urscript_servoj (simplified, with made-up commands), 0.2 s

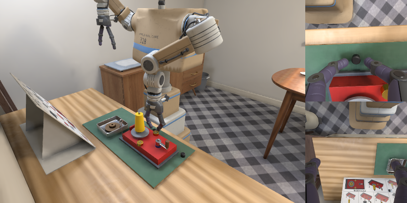R joints 143 21 -103 119 -70 45 101, 288 -153 338, 0 0 -100, 0 100 0, 126, tips 0 -74 146, 0 74 147. L joints 96 37 -123 111 -61 -6 72, 338 279 35, -1 0 -100, -3 100 0, 27, tips 0 22 146, 0 -22 147. Torso joints 503. Base. Camera 801 765 522, -60 -65 -47, -73 68 0
right: servoj([2.4957, 0.3657, -1.8027, 2.0847, -1.2157, 0.7814, 1.7634])
right: rq_move(0)
right: set_thumb([0.000, -0.074, 0.146])
right: set_index([0.000, 0.074, 0.147])
left: servoj([1.6764, 0.6530, -2.1417, 1.9326, -1.0613, -0.1050, 1.2586])
left: rq_move(200)
left: set_thumb([0.000, 0.022, 0.146])
left: set_index([0.000, -0.022, 0.147])
set_torso([0.503])
set_base([0.000, 0.000, 0.0000])

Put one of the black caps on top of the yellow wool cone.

left: servoj([1.6512, 0.6518, -2.1460, 1.9209, -1.0415, -0.1314, 1.2476])
left: rq_move(198)
